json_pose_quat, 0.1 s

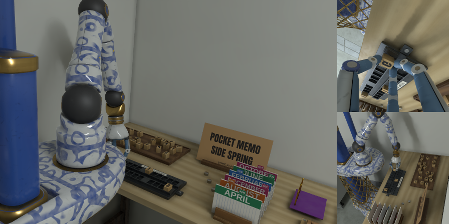R 335 77 45, -7 -19 -98, 100 -2 -7, 20, tips 0 -34 146, 9 5 147, -8 5 147. Base. Camera -536 -602 611, 84 46 -30, 51 -86 10
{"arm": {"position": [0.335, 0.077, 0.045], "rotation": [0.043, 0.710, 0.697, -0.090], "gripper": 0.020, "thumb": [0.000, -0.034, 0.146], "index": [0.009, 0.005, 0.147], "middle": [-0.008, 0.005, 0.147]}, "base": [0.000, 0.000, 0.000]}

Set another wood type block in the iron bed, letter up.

{"arm": {"position": [0.337, 0.080, 0.044], "rotation": [0.040, 0.711, 0.698, -0.078], "gripper": 0.005, "thumb": [0.000, -0.027, 0.144], "index": [0.009, 0.001, 0.146], "middle": [-0.008, 0.001, 0.146]}}
